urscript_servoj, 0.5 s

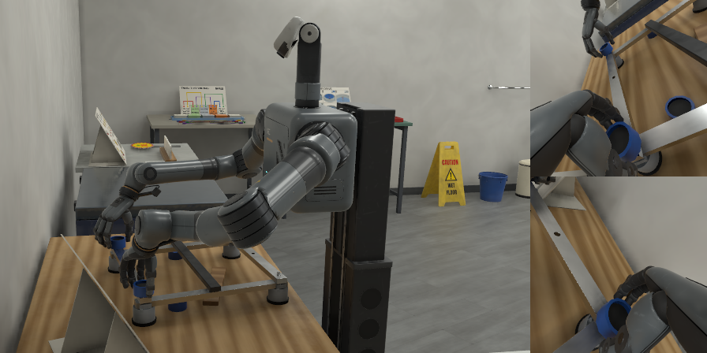R joints -1 58 -8 105 68 -56 -21, 523 -383 98, -1 -2 -100, 83 56 -2, 58, tips 17 9 124, 27 84 124, 6 84 125, -16 84 121. L joints 54 52 -81 116 55 -38 12, 467 -5 98, -1 0 -100, -33 94 1, 58, tips 16 -10 123, 27 -84 124, 6 -84 125, -16 -84 121. Torso joints 734. Base. Camera 545 1445 712, -25 -94 -22, -97 25 3
servoj([-0.0149, 1.0045, -0.1336, 1.8270, 1.1941, -0.9854, -0.3736]) # right
rq_move(100) # right
set_thumb([0.017, 0.009, 0.124]) # right
set_index([0.027, 0.084, 0.124]) # right
set_middle([0.006, 0.084, 0.125]) # right
set_ring([-0.016, 0.084, 0.121]) # right
servoj([0.9455, 0.9137, -1.4158, 2.0281, 0.9658, -0.6688, 0.2008]) # left
rq_move(102) # left
set_thumb([0.016, -0.010, 0.123]) # left
set_index([0.027, -0.084, 0.124]) # left
set_middle([0.006, -0.084, 0.125]) # left
set_ring([-0.016, -0.084, 0.121]) # left
set_torso([0.734])
set_base([0.000, 0.000, 0.0000])

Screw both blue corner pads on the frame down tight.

servoj([0.4097, 0.9797, -0.3081, 1.3598, 1.6709, -1.5364, -1.4920]) # right
rq_move(99) # right
set_ring([-0.016, 0.085, 0.121]) # right
servoj([0.6014, 0.6667, -1.2533, 2.0567, 0.1473, -1.3088, 1.2593]) # left
rq_move(99) # left
set_base([0.000, 0.000, 0.0005])
